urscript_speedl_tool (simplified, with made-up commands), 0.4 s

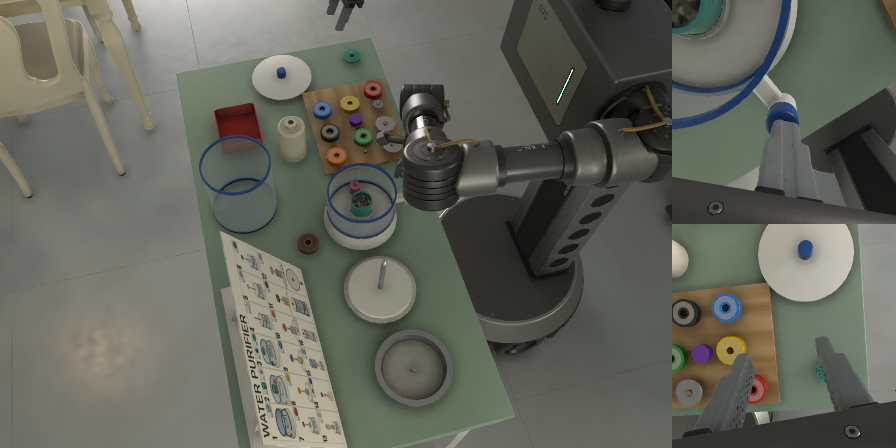R 0 1135 1237, -31 94 -13, -36 1 93, 51. L 180 1249 811, 0 100 0, 58 0 81, 0. Camera 2077, 0 87 49, 100 0 0

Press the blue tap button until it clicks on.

right: speedl(in_tool([0.000, 0.000, 0.000, 0.00, 0.00, 0.00]), a=5)
right: rq_move(137)
left: speedl(in_tool([0.004, -0.005, 0.029, 0.00, 0.00, 0.00]), a=5)
left: rq_move(254)
